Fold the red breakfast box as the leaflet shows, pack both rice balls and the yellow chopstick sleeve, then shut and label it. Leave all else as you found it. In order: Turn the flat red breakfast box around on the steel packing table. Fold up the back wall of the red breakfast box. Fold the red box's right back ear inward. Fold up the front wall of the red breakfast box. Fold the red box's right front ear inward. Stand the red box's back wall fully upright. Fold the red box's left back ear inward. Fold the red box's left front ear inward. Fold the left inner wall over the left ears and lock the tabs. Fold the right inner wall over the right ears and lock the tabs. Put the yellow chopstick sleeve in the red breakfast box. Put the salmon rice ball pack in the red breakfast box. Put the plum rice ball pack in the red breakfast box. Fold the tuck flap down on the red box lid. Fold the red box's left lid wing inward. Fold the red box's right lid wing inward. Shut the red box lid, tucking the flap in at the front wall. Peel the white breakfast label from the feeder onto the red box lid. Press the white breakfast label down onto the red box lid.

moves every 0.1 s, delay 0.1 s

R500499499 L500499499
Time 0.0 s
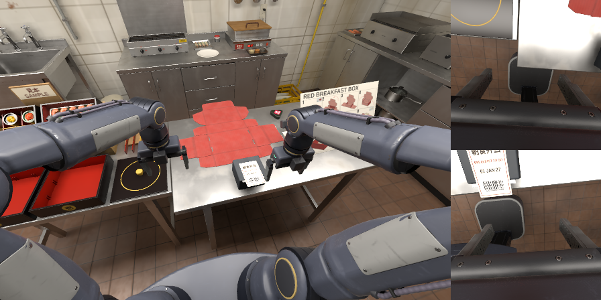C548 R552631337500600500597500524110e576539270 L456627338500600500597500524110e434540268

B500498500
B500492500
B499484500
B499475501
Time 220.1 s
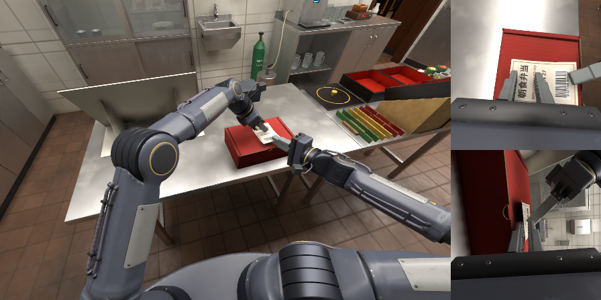C548 R546617368437519576493402519014e626588260 L540619385561576521533500405028e467566304

R512496484
R520493482
R527489486
R537484497
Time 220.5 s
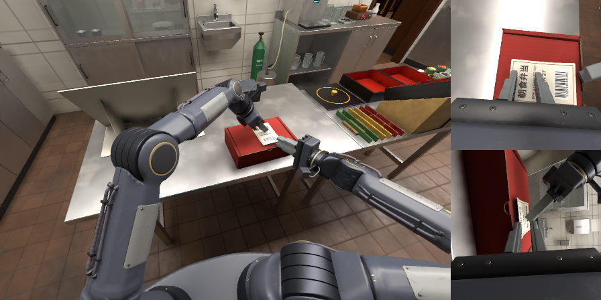C548 R552615362437519576493402519014e621580249 L540619385561576522533501406028e467566304

R545481506499500500500 L500502496
R549479514495500499500 L504496485
R548479518492500497500e468453520 L509490472
R545479523486500495500 L510492470
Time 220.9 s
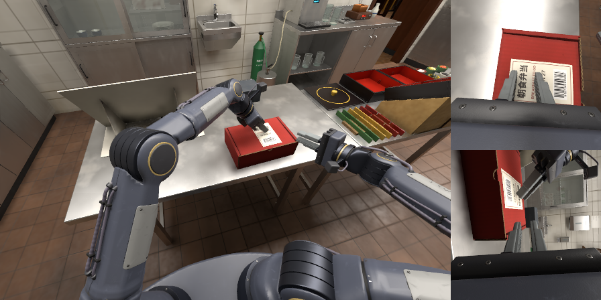C548 R571607366438523574492403524014e610563250 L542618381561576521533500405028e466562300

R540481525482500494500 L505501478
R539481528480500493500 L502509488
R536482526481500493500 L501510495
R526486518486501495500 L500507498
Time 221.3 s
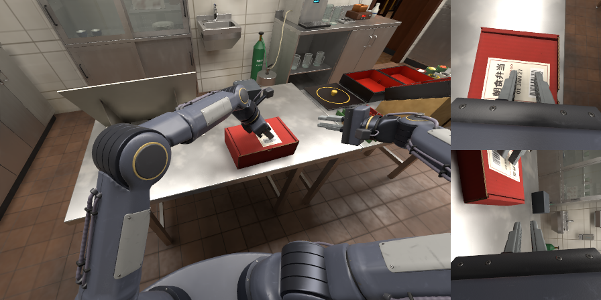C548 R588600376440546565484413547014e600552268 L544619374561576521533500406028e466559297

R511494507
hold
hold
R499500499501500500540 L492487496498500501540
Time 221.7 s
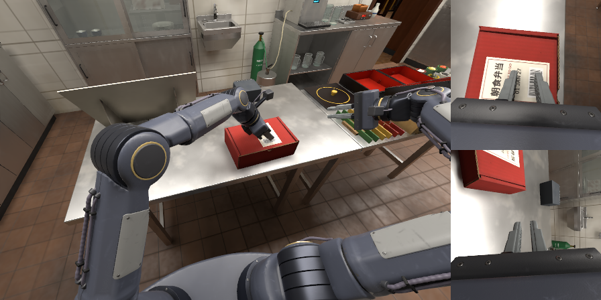C548 R592597380442554561482418554014e601553271 L544619374561576522533501406028e466559297

R499499499500500500540 L483470491498500501540
R499499499500500500540 L471462484500500500540
R498498498500500499540 L463471477500500500540
R499499499500500500540 L458476475500500500531
